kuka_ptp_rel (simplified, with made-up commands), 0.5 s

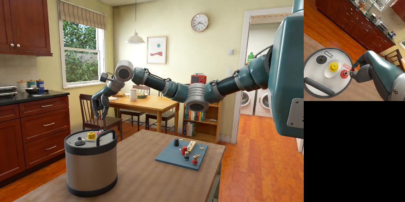R joints 60 21 -45 78 34 -80 34, 698 -72 1087, -1 4 -100, 100 5 -1, 1, tips 16 36 124, 16 58 126, 7 45 63, -10 43 56, -22 42 51. Torso joints 826. Base. Camera 147 521 1310, 46 -87 -19, -88 -47 2

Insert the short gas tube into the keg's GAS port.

PTP_REL {A1 -0.22, A2 -0.34, A3 -0.17, A4 -0.58, A5 -0.33, A6 0.56, A7 0.00}
GRIP(0.0)
